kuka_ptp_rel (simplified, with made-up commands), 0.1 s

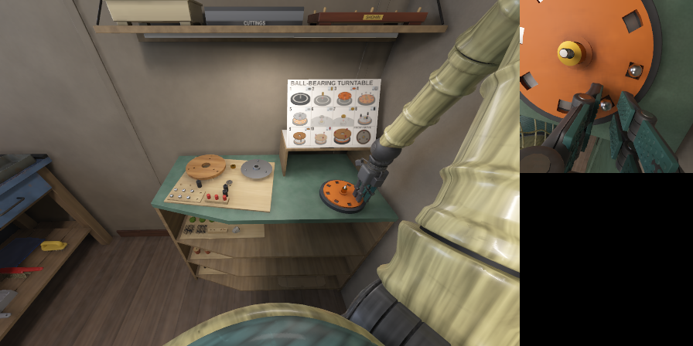R joints 163 31 -47 121 -16 -25 -14, 401 -669 59, 1 0 -100, -42 -91 -1, 21. Torso joints 634. Camera 127 -42 614, 69 -36 -63, -46 -89 0

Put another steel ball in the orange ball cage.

PTP_REL {A1 0.68, A2 -1.03, A3 0.27, A4 0.18, A5 0.40, A6 -1.05, A7 0.18}
